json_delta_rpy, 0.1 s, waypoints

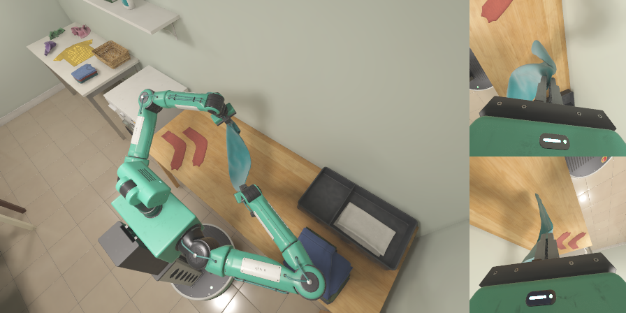R 404 -164 343, 17 44 -88, -93 37 1, 3. L 598 79 545, 35 4 -93, 87 -37 32, 6. Base. Camera 99 -501 1415, 35 41 -84, 66 -74 -8

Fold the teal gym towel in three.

{"right": {"position": {"x": -4.6, "y": -11.6, "z": 34.3}, "rotation": {"roll": -11.0, "pitch": 4.7, "yaw": -8.2}, "grip": 0.00}, "left": {"position": {"x": 41.3, "y": 32.7, "z": -39.3}, "rotation": {"roll": -2.7, "pitch": 2.9, "yaw": 12.0}, "grip": 0.07}, "base": {"forward": -0.1, "left": -0.6, "turn_left": 0.0}}
